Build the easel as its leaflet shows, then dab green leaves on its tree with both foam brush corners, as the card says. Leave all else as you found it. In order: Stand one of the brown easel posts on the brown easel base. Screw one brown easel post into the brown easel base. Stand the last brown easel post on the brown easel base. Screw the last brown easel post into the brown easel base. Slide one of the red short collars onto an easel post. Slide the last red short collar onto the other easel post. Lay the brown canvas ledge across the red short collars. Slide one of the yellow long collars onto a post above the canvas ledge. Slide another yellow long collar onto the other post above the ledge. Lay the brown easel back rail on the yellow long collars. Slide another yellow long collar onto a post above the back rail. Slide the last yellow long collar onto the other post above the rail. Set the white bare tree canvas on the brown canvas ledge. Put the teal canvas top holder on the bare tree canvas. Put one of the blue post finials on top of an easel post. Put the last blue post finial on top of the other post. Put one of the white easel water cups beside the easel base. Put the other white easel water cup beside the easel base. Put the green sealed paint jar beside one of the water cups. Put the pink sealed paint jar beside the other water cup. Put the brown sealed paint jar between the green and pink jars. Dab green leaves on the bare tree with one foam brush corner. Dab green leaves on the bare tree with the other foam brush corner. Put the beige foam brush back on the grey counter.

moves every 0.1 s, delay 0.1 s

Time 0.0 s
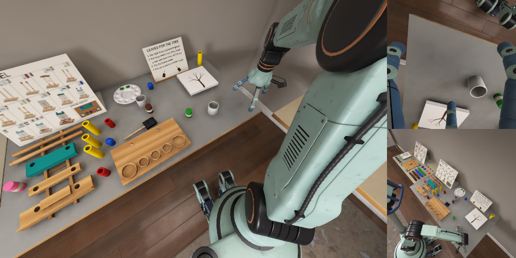C560 R569614363500600501407500464142t500418647i571541647m429541647e552512287 E480560

hold
R500498500
R500493500e500494499
R500487500e501487500
R500482500e501481500
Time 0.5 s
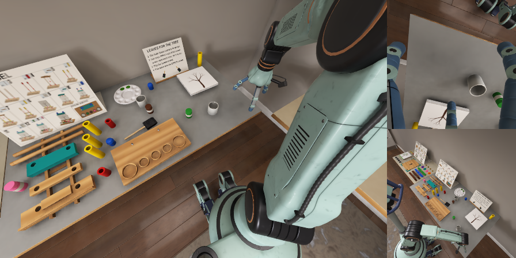C560 R569613363500600501407500465142t500418647i571541647m429541647e552513287 E480560

R500478500e501479499
R500474501e501479498
R500476501e501480498
R500480500e501481499
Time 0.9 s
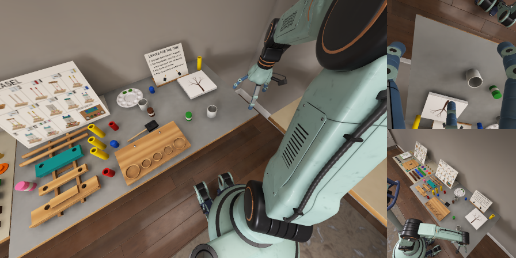C560 R569611365500600501406500465142t500418647i571541647m429541647e552513288 E480560

R500481500e500481500
R500481501e501480500
R500480501e501479500
R499479501e500478500
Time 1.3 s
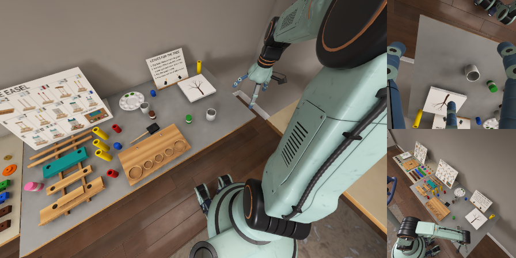C560 R569611365500600501406500465142t500418647i571541647m429541647e552513288 E480560

R499480500e500478500
R500478500e501477500
R500479501501500500500e501476501
R500479501e501475501
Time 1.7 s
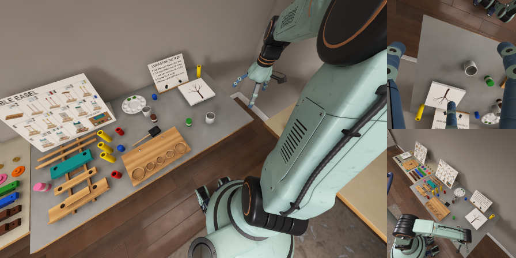C560 R568611366500600501407500464142t500418647i571541647m429541647e552511289 E480560

R500479500e501475502
R500480500e502475503
R500484500e502476504
R500489499499500500500e503478506
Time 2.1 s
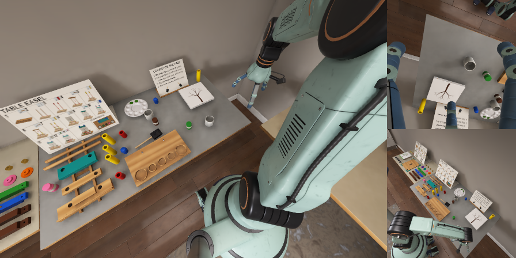C560 R568612367500600502407500465142t500418647i571541647m429541647e552511290 E480560

R500496498e502487505
hold
R501501497
hold
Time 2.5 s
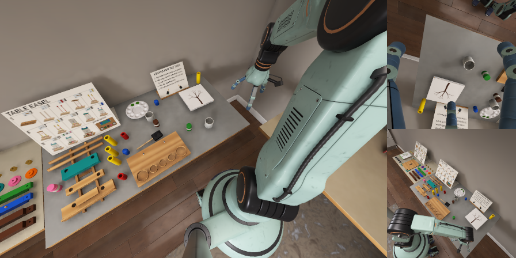C560 R568615366500600501406500465142t500418647i571541647m429541647e553509292 E480560

hold
hold
E509498
E533491
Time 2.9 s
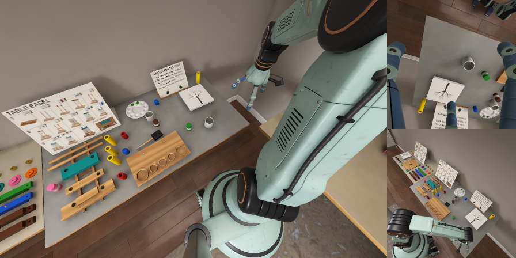C560 R568615366500600501406500465142t500418647i571541647m429541647e553510291 E480560

E563482
E585476
E588476
E568481
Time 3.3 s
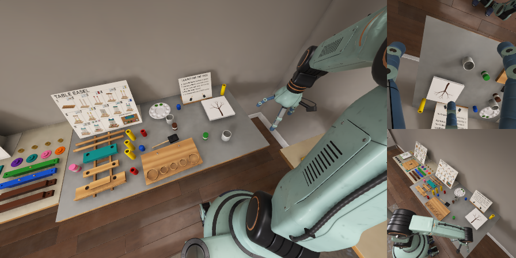C556 R601616343500600501400500491142t500418647i571541647m429541647e566511275 E495556

hold
hold
hold
hold
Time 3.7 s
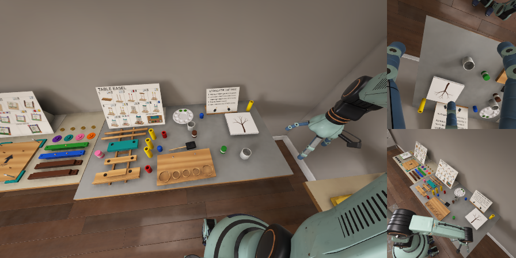C553 R620617323500600501400500509142t500418647i571541647m429541647e573512262 E506553

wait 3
B500501500
B501504502
B503508504
B504512505
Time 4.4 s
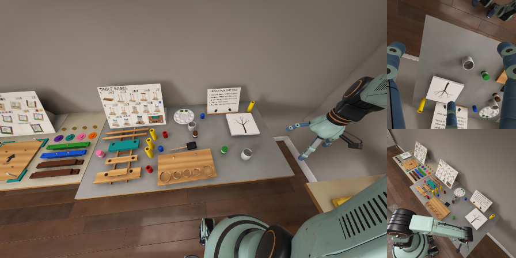C553 R620617323500600501400500509142t500418647i571541647m429541647e573512262 E506553

B505517506
B506521508
B507524510
B508527511
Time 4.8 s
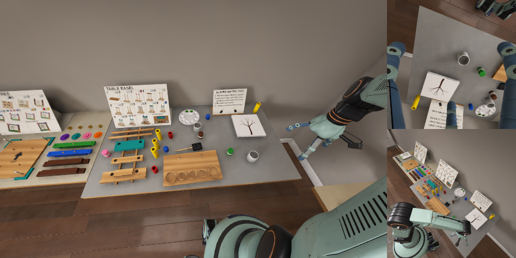C553 R620617322500600501400500509142t500418647i571541647m429541647e575512262 E506553

B508530512
B509532514
B510534515
B510535514
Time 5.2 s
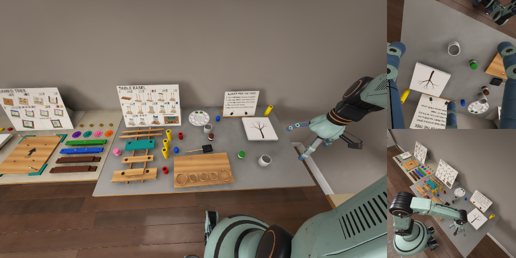C553 R620617322500600501400500509142t500418647i571541647m429541647e575512261 E506553

B511537515
B511537515
B511537516
B510537515
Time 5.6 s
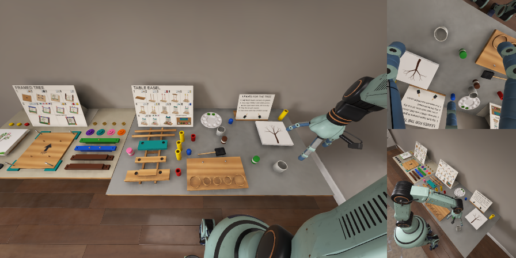C553 R620617322500600501400500509142t500418647i571541647m429541647e573512262 E506553

B510536515
B510535514
B510532513
B509530513
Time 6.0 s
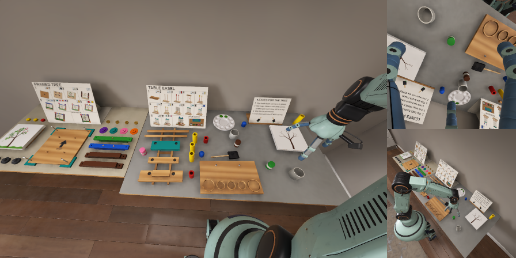C553 R620617322500600501400500509142t500418647i571541647m429541647e575512261 E506553

B508528512
B507524510
B506521508
B505517507
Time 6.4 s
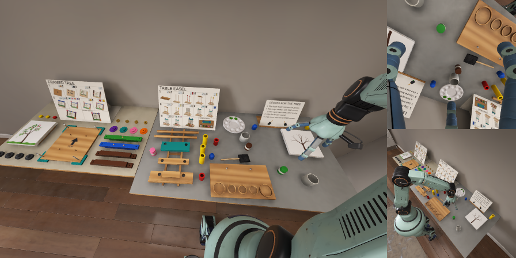C553 R620616322500600501400500509142t500418647i571541647m429541647e575512261 E506553

B504513506
B503509504
B501505502
hold
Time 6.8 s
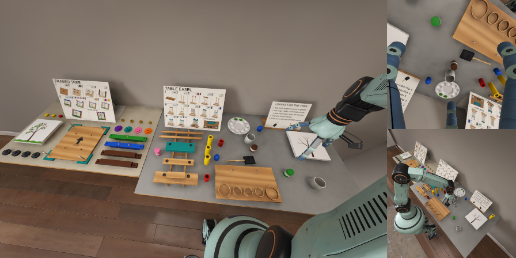C553 R620617322500600501400500509142t500418647i571541647m429541647e574512262 E506553

hold
hold
hold
hold
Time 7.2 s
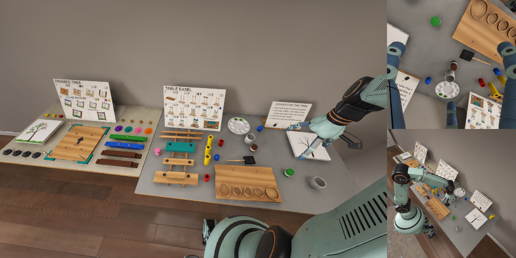C553 R620617322500600501400500509142t500418647i571541647m429541647e573512262 E506553

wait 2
E493500
E472500
E443500
E422500
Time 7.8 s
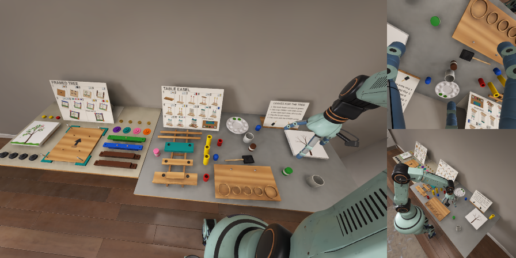C553 R617617326500600501400500506142t500418647i571541647m429541647e572512264 E504553

E420500
E441500
hold
hold
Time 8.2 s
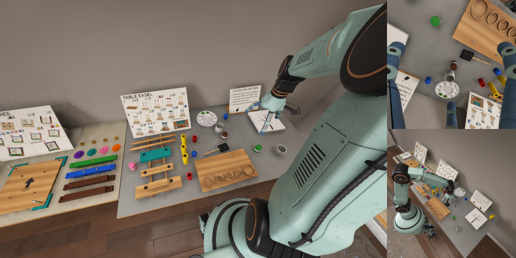C553 R581617357500600501403500474142t500418647i571541647m429541647e558512285 E485553

hold
hold
hold
hold
R490501501500497500500t500502500i498499500m502499500
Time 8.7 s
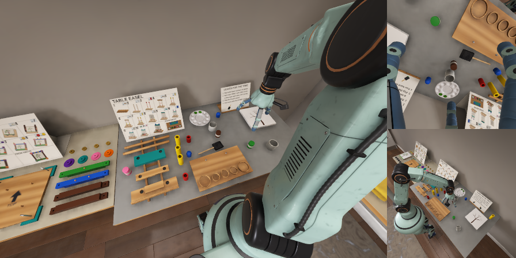C553 R575617361500600501405500470142t500418647i571541647m429541647e556512287 E483553

R478503502500494500500t500512500i490494500m510494500
R464508503500492500500i490494500m510494500
R454514503500490500500t500510499i491495499m509495499
R446519504500487500500t500507499i491495499m509495499
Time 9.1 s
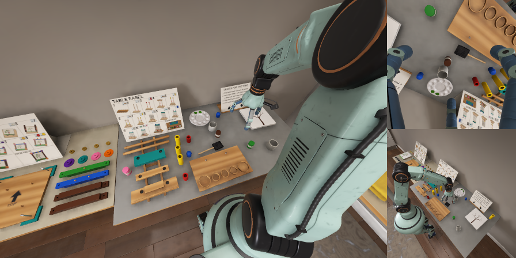C553 R563619362500600501408500461125t500429647i561535647m439535647e553512287 E483553

R440522504500485500500t500506500i490495500m510495500
R438523505500484501500t500505500i489494500m511494500
R438523505500483501500t500506500i489494500m511494500
R438523505500482501500t500507500i490494500m510494500
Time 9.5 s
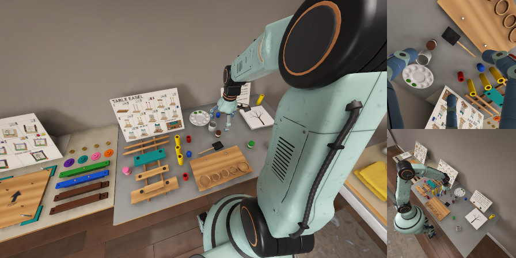C553 R537629363500600500420501441102t500437646i549529647m451529647e546514293 E483553

R438523505500482501500t500508500i490494500m510494500
R439524505500481501500t500509500i490494500m510494500
R439524505500479501500t500509500i490494500m510494500
R438524505500476501500t500509500i490494500m510494500
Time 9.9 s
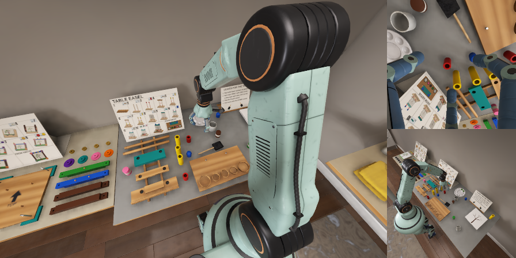C553 R510639365501600500440500420077t500447646i537522647m463522647e534520301 E483553

R438524505500474501500t500511500i490494500m510494500
R440525504500475501500t500512500i491495500m509495500
R440525503500476501500t500512500i496497500m504497500
R439525503500478501500t500512500i497498500m503498500
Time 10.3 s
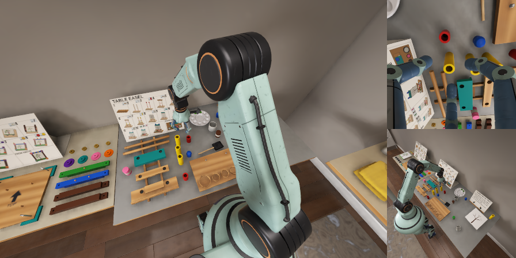C553 R483650366501600500474500403051t500461647i526515647m474515647e519531309 E483553

R439525502500480501500t500502500i496497499m504497499
R439525502500482501500t500509497i484491494m516491494
R439526502500483502500t500503499i497498499m503498499
R440526502501484502500t500511497i491495496m510495496
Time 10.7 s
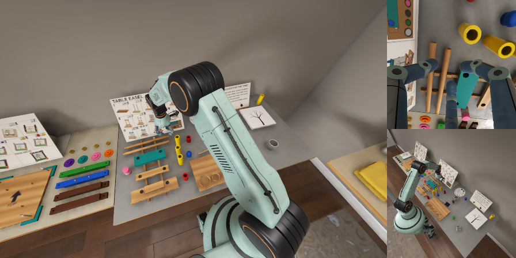C553 R456661367501600499504499400030t500470645i517510644m483510644e503546314 E483553

R441526502501485501500t500500502i508505503m492505503
R445525501501487501500t500499502
R453524501500489501500
R467518502500492501500
